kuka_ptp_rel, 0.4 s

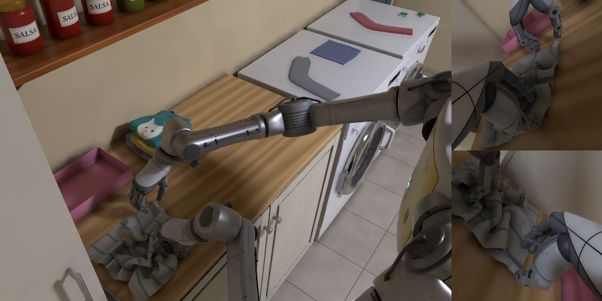R joints 64 14 -52 60 65 -54 -23, 778 66 36, 13 -1 -99, 37 93 4, 41, tips 14 22 134, 25 79 135, 7 80 135, -11 80 132. L joints 33 37 -52 112 7 -81 66, 641 169 19, 13 6 -99, -99 -4 -13, 24, tips 15 -31 134, 25 -70 135, 6 -71 135, -11 -66 131. Torso joints 768. Base. Camera 265 660 915, 31 -68 -67, -91 -41 0

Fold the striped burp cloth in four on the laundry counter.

R: PTP_REL {A1 -0.29, A2 -0.26, A3 0.01, A4 -0.54, A5 0.05, A6 0.58, A7 -0.49}
R: GRIP(47.8)
L: GRIP(24.5)
